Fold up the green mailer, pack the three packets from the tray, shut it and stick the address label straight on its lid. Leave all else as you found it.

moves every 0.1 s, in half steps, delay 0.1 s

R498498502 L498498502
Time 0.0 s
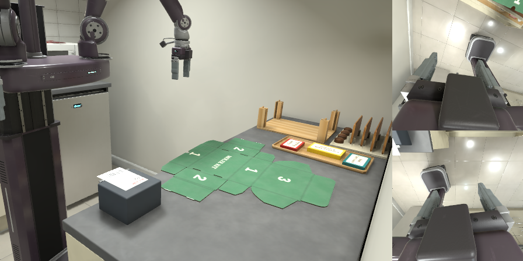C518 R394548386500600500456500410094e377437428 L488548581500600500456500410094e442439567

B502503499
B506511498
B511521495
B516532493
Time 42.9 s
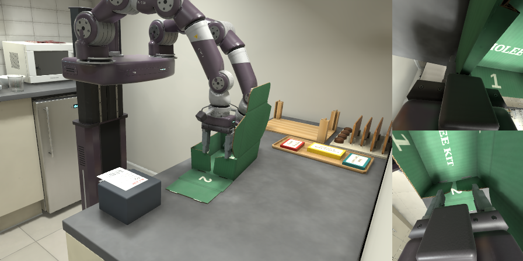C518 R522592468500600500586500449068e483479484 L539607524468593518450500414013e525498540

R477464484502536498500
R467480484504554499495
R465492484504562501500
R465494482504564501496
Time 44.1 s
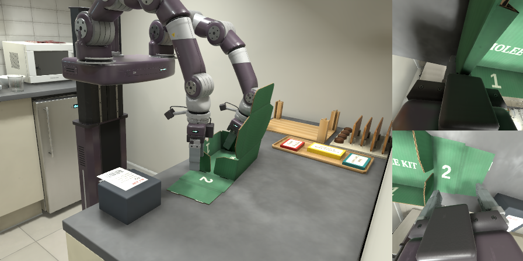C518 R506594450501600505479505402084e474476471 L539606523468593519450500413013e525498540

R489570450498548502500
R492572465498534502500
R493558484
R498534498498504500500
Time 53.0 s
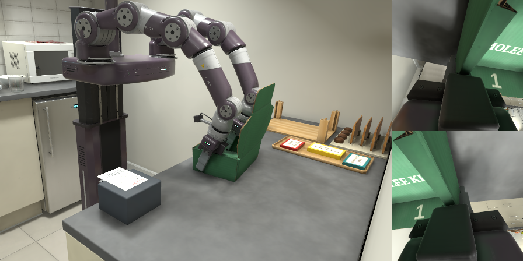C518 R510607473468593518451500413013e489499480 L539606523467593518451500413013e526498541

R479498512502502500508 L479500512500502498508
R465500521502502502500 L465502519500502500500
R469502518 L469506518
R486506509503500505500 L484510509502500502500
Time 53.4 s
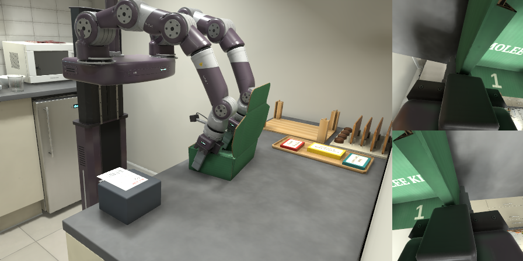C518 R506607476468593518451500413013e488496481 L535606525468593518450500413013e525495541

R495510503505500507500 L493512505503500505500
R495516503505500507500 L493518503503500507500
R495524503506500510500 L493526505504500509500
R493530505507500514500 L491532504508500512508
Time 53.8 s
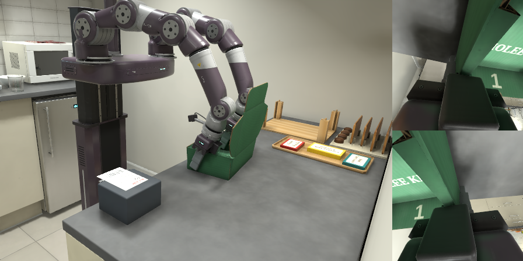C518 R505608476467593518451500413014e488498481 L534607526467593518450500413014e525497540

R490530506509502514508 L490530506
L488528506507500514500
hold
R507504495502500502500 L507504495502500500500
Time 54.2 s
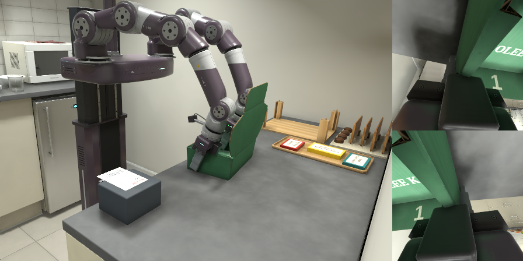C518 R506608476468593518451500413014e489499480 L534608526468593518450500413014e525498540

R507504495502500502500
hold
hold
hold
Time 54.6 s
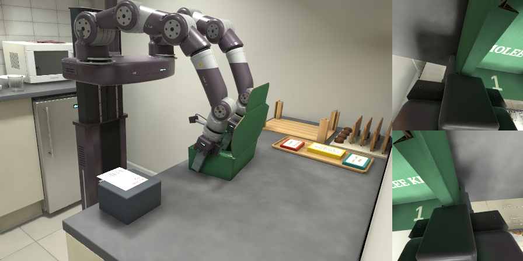C518 R507608475469594517451500413014e489497480 L536608525470594518450500413014e524496540

R483502511503504505500 L490504506503504507500
R476504517503508507500 L488504509503508507500
R476506517505506507500 L486506509505506507500
R483510512506502510500 L486510509506502510500
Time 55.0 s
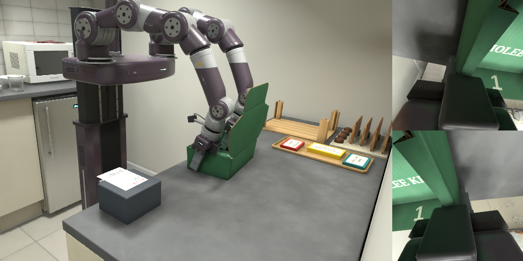C518 R505608477470593518448500414014e488495481 L535608525470594519447500415014e524496540

R486512509508500512500 L486514507506500512500
R486516509508500512500 L486518507508500512500
R484522509509500514500 L486524509509500514500
R481528510510500519500 L483530511510500519500
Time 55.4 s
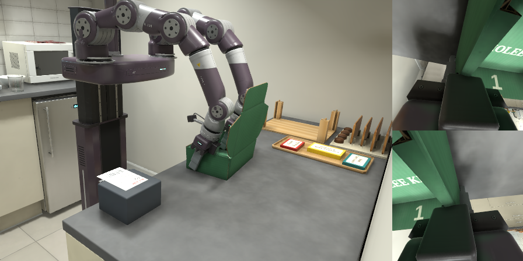C518 R505608477468593519448500414014e489497480 L535608526468593519447500415014e525498540

R481530510 Le514548491
R481530510511502517512 L483530511512500517512
R480528508505502522500 L484530515517500514500
R477528503499500524500 L488528518522500511500
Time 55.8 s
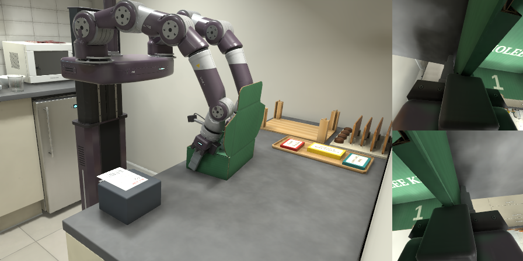C518 R504608477467593518448498415026e489498480 L535608526469593521447501415026e525498539

R479528503501500523500 L486528517522500513500
hold
hold
hold
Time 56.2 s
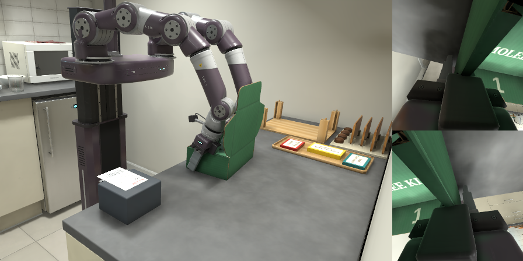C518 R504608476465593515448494415026e490498481 L535608526471593524448506415026e525498538

R488506509510500509508 L487506505501500515508
R496482509511500496500 L488482499492500508500
R503442503500498482500 L497452497486500497500
R500404498488500473506 L500422498486500482500
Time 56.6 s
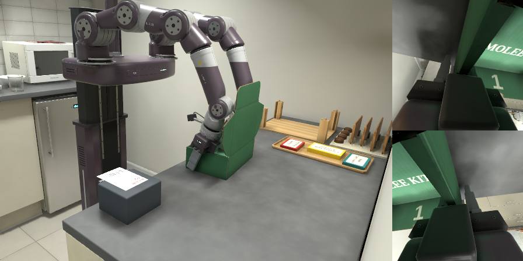C518 R505604477472595516448500415034e488488481 L536604525472594517448500415034e525489539

R484392496482500469500 L498410502485500476500
R468400489484500472519 L500412500483500474500
R442416475488500481500 L505414497483500474500
R418430463492502490519 L505416497487500476500
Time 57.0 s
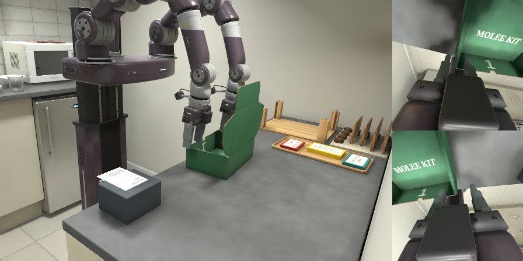C518 R499583474493600505448500415059e477462483 L536585525491599504448499415034e518466544

R403438457495502493500 L502446498493500486500
R404442462495502495500
R437464479 L498500502
hold
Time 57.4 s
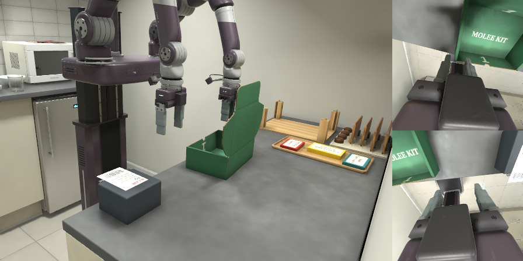C518 R482571467498600502446500416078e463448480 L536578525497600501448499415034e515459546

R498500500 L502502502500500500500
hold
hold
L496498501
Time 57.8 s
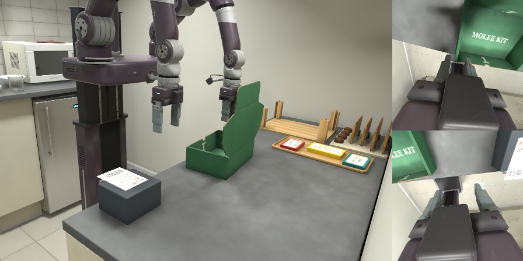C518 R482572467497600502447500415078e463448479 L537579525497600501448499415034e515459546

R496498501 L495498503
R496500501 L495498503
hold
hold
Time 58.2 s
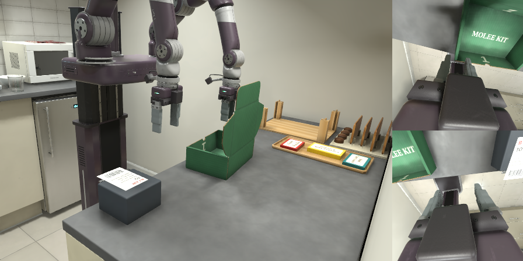C518 R481572467497600502447500415078e463448479 L536578525497600501448500415034e514459546

hold
hold
B500500501
B501501507
B503503517
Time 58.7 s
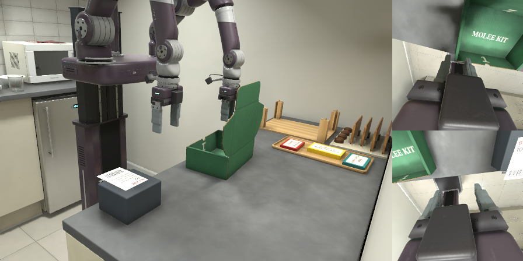C518 R481572467497600502447500415078e463448479 L536578525497600501448500415034e514459546

L499500504 B505504527
B506505536
B507507545
B509508554
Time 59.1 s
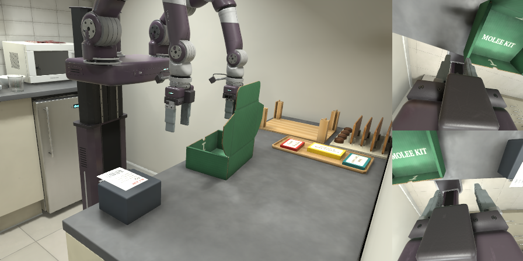C518 R494572473497600501456500410078e475448484 L542578537497600501458500409034e519459556

B510509562
B511510567
B512512574
B512512577
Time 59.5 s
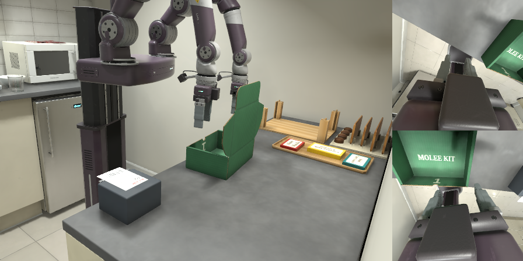C518 R516572489496600501475500403078e495448496 L550578561497600500476500403034e523459576

B512513581
B513513582
R496498501500500498500 B514513584
R498498502 B513512581
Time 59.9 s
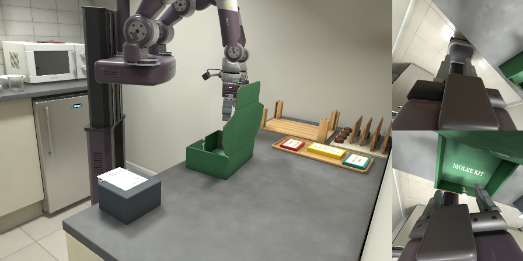C518 R537572515497600500499500400078e515448516 L553578593497600499500499400034e524459600

B512513580
B512512577
B512511573
B511510566
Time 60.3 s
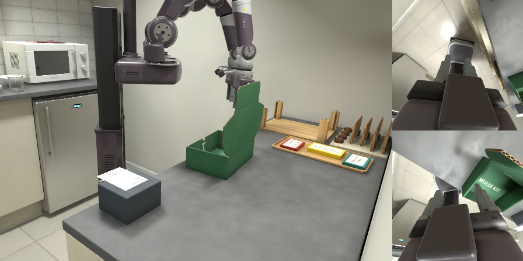C518 R551572543497600499521500402078e530448538 L549578623497600499523499403034e519459622

B509509559
B508508552
B507507544
B506505535
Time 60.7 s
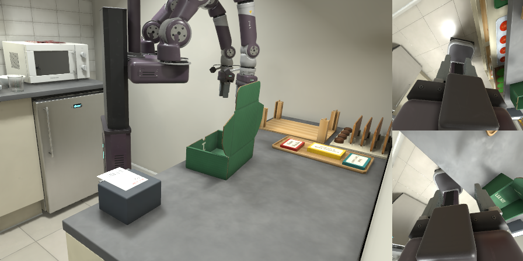C518 R557572563497600499537500407078e536448556 L542578642497600498538499408034e513459637

B504503524
B502502514
B502501507
B505498511
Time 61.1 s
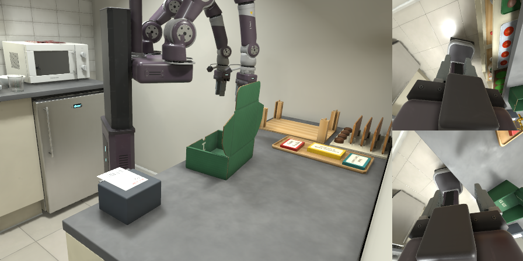C518 R558572570497600499541500409078e538448562 L540578648498600498543499410034e510459642

B511495523
B519492538
B526490551
B531488562
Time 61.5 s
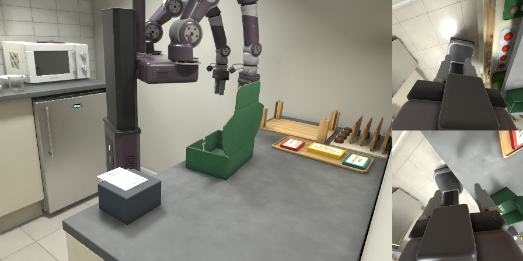C518 R566571581498600499550500414078e547448571 L539578657498600498552500414034e511459648

B534487569
B536487573
B536487575
B535488572
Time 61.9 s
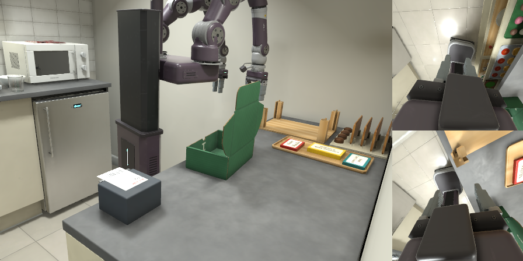C518 R579572607498600498567500426078e562448593 L537578675498600498568500427034e511459660

B532488565
B527490555
B521492543
B515494530
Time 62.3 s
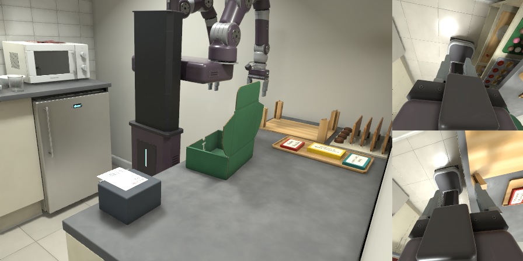C518 R584572627498600497578500437078e569448608 L533579688498600497579500439034e509459668

B507497515
hold
hold
hold
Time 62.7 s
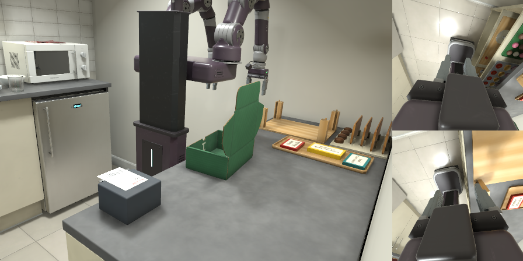C518 R585572632498600498580500441078e571448615 L530578691499600497581499442034e508458671

hold
hold
R530500460
R558502417
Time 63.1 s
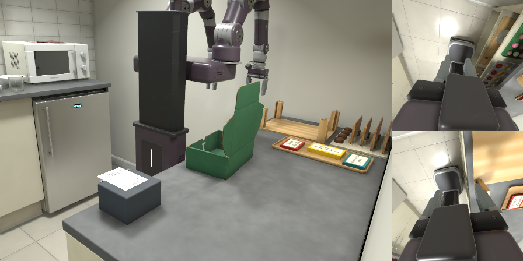C518 R587572630498600497580500441078e573448613 L531579692499600497581499442034e508459671

R569502395
R571502395500500498500
R570502399 L498498498
R570502401
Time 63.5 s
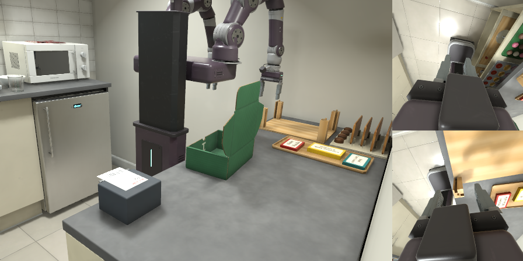C518 R602573608498600499581501441078e585448599 L531578691499600497581500442034e508459671

R565502396498502498500
R556502392
R533506382
R510514377499500496500
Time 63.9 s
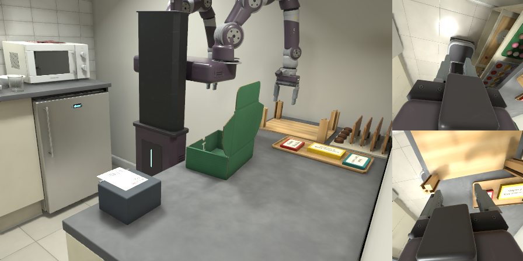C518 R613574586498600499580501440078e592450582 L531578691499600497581500442034e508459671

R495524380
R490532383
R489538385
R490540383
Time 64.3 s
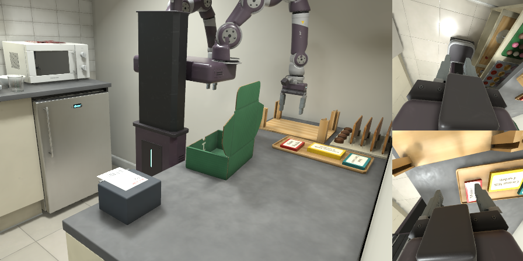C518 R612581562499600500580500440078e597455564 L531578691499600497581499442034e508459671

R492538381500502500500
R493536388
R494524429498500498500
R496510474
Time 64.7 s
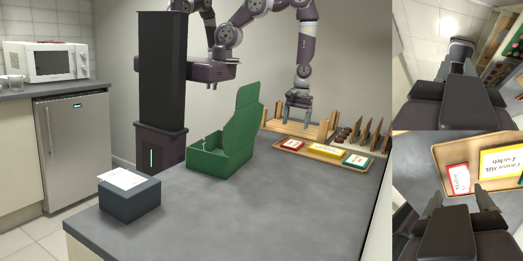C518 R610589541499600500580501440078e598462546 L531578691499600497581500442034e508459672

hold
hold
R498498500500500500500
hold
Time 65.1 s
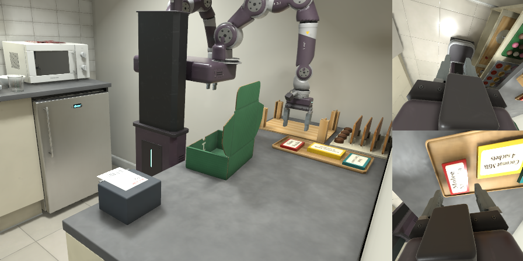C518 R610589541500600500580500440078e598463546 L531578691499600497581500442034e508459672

hold
hold
hold
hold
R495498503
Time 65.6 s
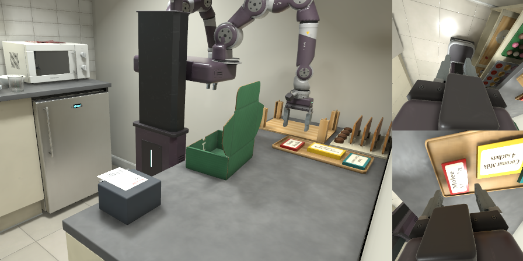C518 R610589541500600500580500440078e598463546 L531578691499600497581500442034e508459672

hold
hold
hold
R498528500
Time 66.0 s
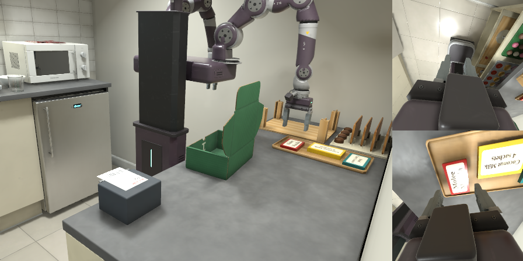C518 R610589541500600500580500440078e598463546 L531578691499600497581500442034e508459671

R498560502500500500503
R496572501
R498566500e509566496 Le502500500
R496556499e500558500 Le504500501
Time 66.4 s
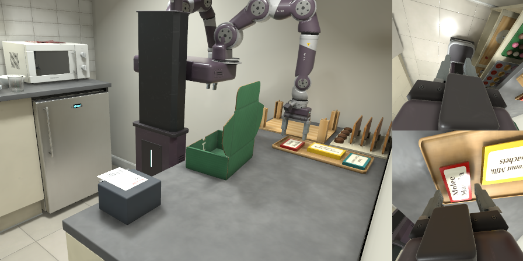C518 R610603541499600500580501440078e602476544 L531578691499600497581500442034e508459672

R496542501e498546502 Le504500501
R498524502
R498508500500500498497
hold
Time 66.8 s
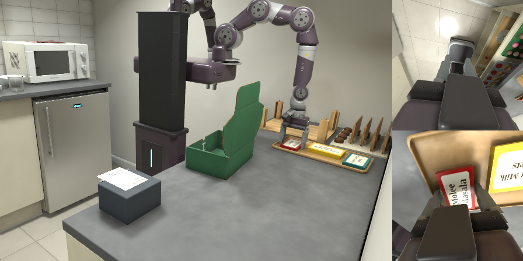C518 R610609542500600500580500440080e601482545 L531578691499600497581500442034e508458672

R498498500500500500497
R498498500
R498498500500500500497
hold
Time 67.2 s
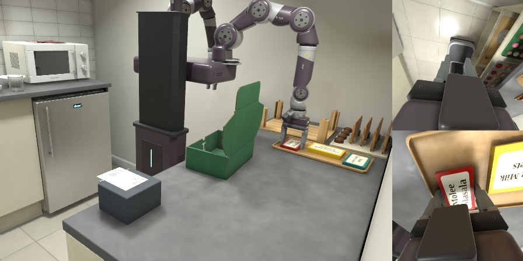C518 R610609541500600500580500440072e602482545 L531578691499600497581500442034e508458672

R498498500500500500497
hold
R496498499500500498497
hold
